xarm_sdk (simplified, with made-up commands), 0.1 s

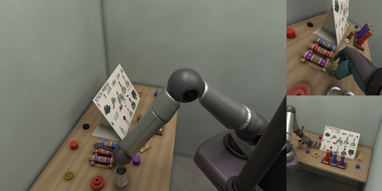R 365 424 56, 15 20 -97, 79 -61 -1, 21, tips 15 21 124, 16 72 126, 6 43 74, -10 40 66, -21 39 60. Base. Camera -173 602 834, 70 -41 -58, -48 -88 4
arm.set_servo_cartesian([365.3, 424.4, 55.7, -179.7, -14.7, 52.3])
arm.set_gripper_position(189)
arm.move_thumb(15.3, 21.5, 124.4)
arm.move_index(15.5, 72.3, 125.6)
arm.move_middle(6.0, 43.3, 74.0)
arm.move_ring(-9.8, 40.4, 66.0)
arm.move_little(-21.0, 38.9, 59.6)
base.move(0.0, 0.0, 0.0)

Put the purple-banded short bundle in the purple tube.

arm.set_servo_cartesian([367.8, 427.4, 36.5, -179.7, -14.7, 52.4])
arm.set_gripper_position(161)
arm.move_thumb(15.3, 24.0, 124.3)
arm.move_index(15.5, 69.2, 125.5)
arm.move_middle(5.9, 43.5, 73.8)
arm.move_ring(-9.9, 40.4, 65.5)
arm.move_little(-20.7, 38.8, 59.6)
